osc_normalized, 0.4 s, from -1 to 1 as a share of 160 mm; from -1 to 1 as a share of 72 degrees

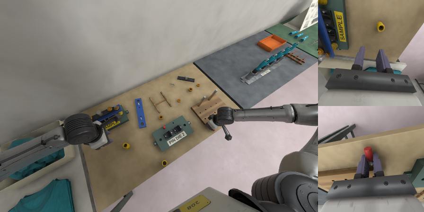R 267 -421 20, -1 0 -100, -11 99 0, 15. L 401 155 200, 1 -3 -100, -99 -11 0, 31. Base. Head -24 62. Camera 218 -26 699, 42 -19 -89, -41 -91 0

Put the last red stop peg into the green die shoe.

[-0.088, 0.378, 0.276, 0.006, 0.084, -0.171, 1.00, 0.067, -0.377, 0.261, -0.296, -0.024, -0.051, 0.33, 0.000, 0.000, 0.000, 0.000, 0.000]
